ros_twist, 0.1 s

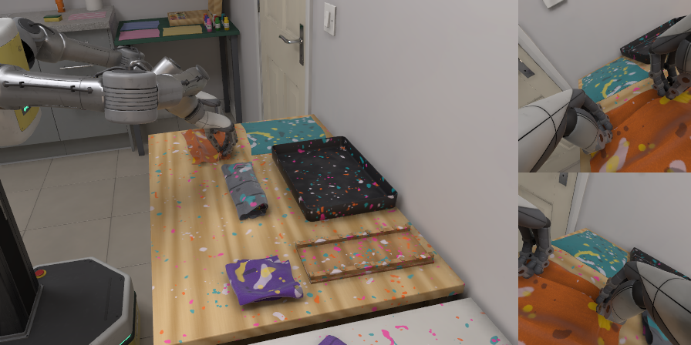R 643 -55 820, 4 15 -99, 100 1 4, 0, tips 18 45 134, 25 58 135, 7 61 135, -11 56 131. L 629 95 820, 4 -16 -99, -100 -2 -4, 0, tips 18 -46 132, 25 -60 134, 7 -60 134, -11 -57 131. Base. Camera 528 -1284 1427, 16 86 -49, 98 -20 -4

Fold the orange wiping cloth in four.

right_twist: {linear: {x: 0.006, y: 0.007, z: 0.018}, angular: {x: 0.00, y: 0.00, z: 0.00}}
right_gripper: {position: 0.000}
right_thumb: {thumb_x: 0.000, thumb_y: 0.000, thumb_z: 0.000}
right_index: {index_x: 0.001, index_y: -0.010, index_z: 0.001}
right_middle: {middle_x: 0.000, middle_y: 0.000, middle_z: 0.000}
right_ring: {ring_x: 0.000, ring_y: -0.021, ring_z: 0.001}
left_twist: {linear: {x: -0.003, y: 0.003, z: 0.012}, angular: {x: 0.00, y: 0.00, z: 0.00}}
left_gripper: {position: 0.000}
left_thumb: {thumb_x: 0.000, thumb_y: 0.000, thumb_z: 0.000}
left_index: {index_x: 0.000, index_y: 0.000, index_z: 0.000}
left_middle: {middle_x: 0.000, middle_y: 0.000, middle_z: 0.000}
left_ring: {ring_x: 0.000, ring_y: 0.000, ring_z: 0.000}
cmd_vel: {linear: {x: 0.000, y: 0.000}, angular: {z: 0.00}}
